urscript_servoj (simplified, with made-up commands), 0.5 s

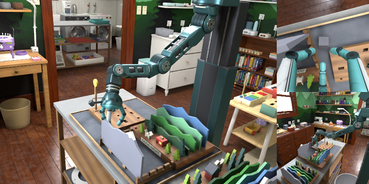R joints 0 49 47 30 -70 128, 668 50 78, -1 -1 -100, -67 -74 1, 49, tips 0 -33 152, 28 16 152, -29 17 152. Torso joints 663. Base. Camera 1149 875 645, -56 -74 -39, -81 58 6
servoj([0.0028, 0.8468, 0.8285, 0.5283, -1.2250, 2.2375])
rq_move(171)
set_thumb([0.000, -0.033, 0.152])
set_index([0.028, 0.016, 0.152])
set_middle([-0.029, 0.017, 0.152])
set_torso([0.663])
set_base([0.000, 0.000, 0.0000])

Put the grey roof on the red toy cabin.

servoj([0.0067, 0.8448, 0.7895, 0.5294, -1.1704, 2.2278])
rq_move(170)
set_base([0.000, 0.000, 0.0003])
